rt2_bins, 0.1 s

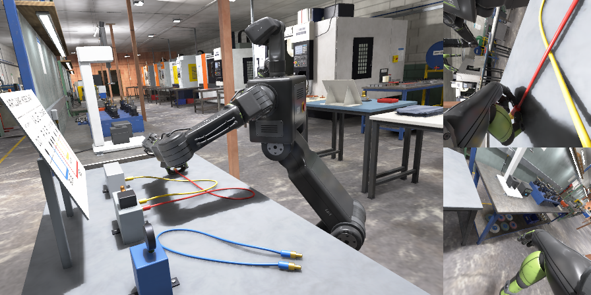R 288 -423 255, 0 0 -100, 100 0 0, 96, tips 15 -12 123, 21 106 124, 4 106 125, -13 107 122, -28 104 102. L 447 162 -1, 41 -32 -86, 61 79 0, 2, tips 18 -35 105, 19 -59 107, 6 -44 65, -10 -41 58, -21 -41 53. Base. Camera -306 1155 420, 45 -86 -25, -89 -44 -7

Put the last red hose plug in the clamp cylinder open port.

0 128 128 128 128 128 128 0 128 128 128 128 128 128 128 128 128 128 128 128 128 128 128 128 129 131 128 128 130 255 128 127 127 128 129 127 128 128 128 128 128 128 128 128 128 128 128 128
